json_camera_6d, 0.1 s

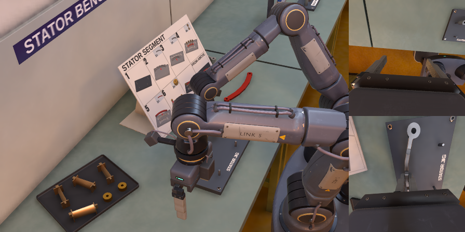R 88 80 1421, 0 75 66, 89 30 -34, 9. L 43 173 971, 6 77 64, 45 -59 67, 110. Base. Camera 1039, -6 -77 -64
{"right": {"position": [0.088, 0.080, 1.421], "rotation": [0.453, -0.593, 0.666, 0.892, 0.298, -0.341], "gripper": 0.009}, "left": {"position": [0.043, 0.173, 0.971], "rotation": [-0.890, -0.244, 0.385, 0.451, -0.591, 0.668], "gripper": 0.110}, "base": [0.000, 0.000, 0.000]}

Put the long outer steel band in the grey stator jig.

{"right": {"position": [0.089, 0.083, 1.422], "rotation": [0.455, -0.591, 0.666, 0.890, 0.296, -0.346], "gripper": 0.000}, "left": {"position": [0.043, 0.173, 0.971], "rotation": [-0.890, -0.245, 0.384, 0.451, -0.590, 0.669], "gripper": 0.110}, "base": [0.000, 0.000, 0.000]}
